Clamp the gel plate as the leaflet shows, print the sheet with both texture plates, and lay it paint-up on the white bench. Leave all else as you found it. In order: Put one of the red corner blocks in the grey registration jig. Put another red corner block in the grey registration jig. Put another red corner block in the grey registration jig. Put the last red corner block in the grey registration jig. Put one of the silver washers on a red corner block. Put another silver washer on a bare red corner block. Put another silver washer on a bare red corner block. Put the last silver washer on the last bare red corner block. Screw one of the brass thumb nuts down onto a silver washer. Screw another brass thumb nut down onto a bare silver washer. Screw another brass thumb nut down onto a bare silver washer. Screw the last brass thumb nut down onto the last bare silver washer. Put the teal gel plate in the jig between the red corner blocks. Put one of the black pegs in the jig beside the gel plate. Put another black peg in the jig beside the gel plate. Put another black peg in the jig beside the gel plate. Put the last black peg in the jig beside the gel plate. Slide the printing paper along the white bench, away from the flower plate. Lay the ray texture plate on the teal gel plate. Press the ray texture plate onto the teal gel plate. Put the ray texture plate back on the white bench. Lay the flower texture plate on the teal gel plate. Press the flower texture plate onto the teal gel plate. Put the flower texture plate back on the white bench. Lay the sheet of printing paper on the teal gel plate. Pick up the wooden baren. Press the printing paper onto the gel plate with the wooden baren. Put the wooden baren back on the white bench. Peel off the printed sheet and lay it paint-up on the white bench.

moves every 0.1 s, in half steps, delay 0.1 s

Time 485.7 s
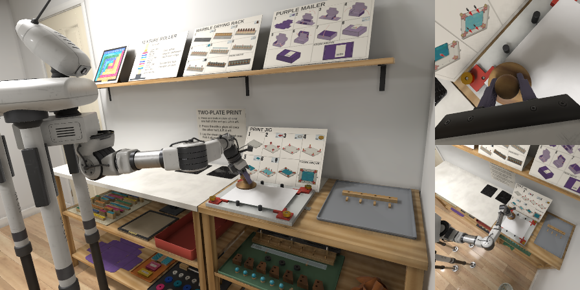C513 R528618555540590516537500407040e476556460

R486510483
R475510465
R470510454
R470510454e483500453
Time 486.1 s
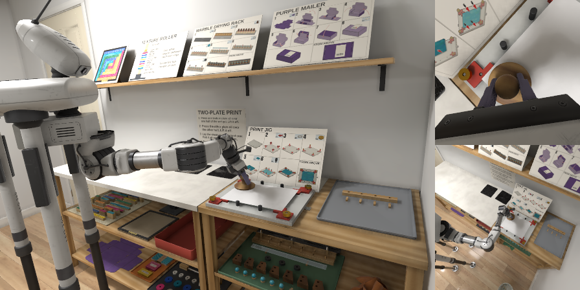C513 R524618549540590516537500407040e474556454

R470510454e480498450
R470510454e478498451
R469510453e477500453
R469508453e474498450
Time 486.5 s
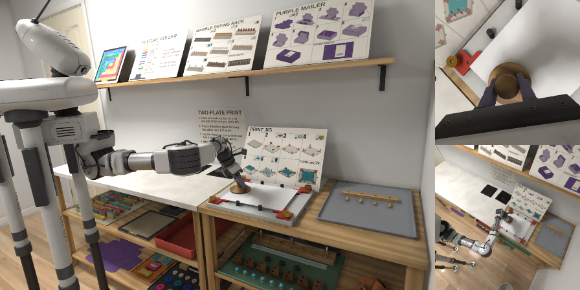C513 R518618539540590516537500407040e469555444

R474508453e474500453
R483508453e474502456
R505508456e477502461
R526508461e484502474
